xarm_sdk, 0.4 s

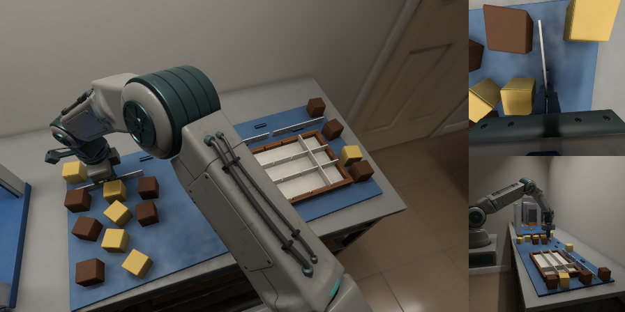R 591 332 36, 0 -1 -100, 100 5 0, 2. Base. Camera 130 134 696, 54 -18 -82, -31 -95 1
arm.set_servo_cartesian([591.2, 332.0, 36.1, 179.8, 0.6, 92.8])
arm.set_gripper_position(18)
base.move(0.0, 0.0, 0.0)

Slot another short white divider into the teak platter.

arm.set_servo_cartesian([585.8, 311.4, 92.2, 179.7, 0.6, 87.3])
arm.set_gripper_position(0)
